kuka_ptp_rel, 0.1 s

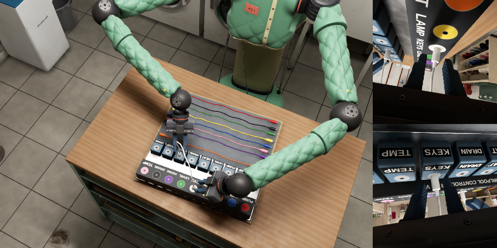R joints 95 45 -108 113 44 -50 69, 849 -125 86, 67 23 -71, -33 94 -1, 27. L joints 82 27 -84 67 119 -61 -60, 984 14 106, 1 -71 -71, 100 1 0, 27. Torso joints 655. Base. Camera 1513 183 1541, -47 -19 -86, -37 93 -1

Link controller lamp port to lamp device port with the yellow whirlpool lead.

R: PTP_REL {A1 1.12, A2 0.76, A3 -0.31, A4 1.21, A5 1.67, A6 -0.36, A7 -1.37}
L: PTP_REL {A1 1.07, A2 1.36, A3 0.03, A4 1.69, A5 -0.34, A6 -1.27, A7 1.19}
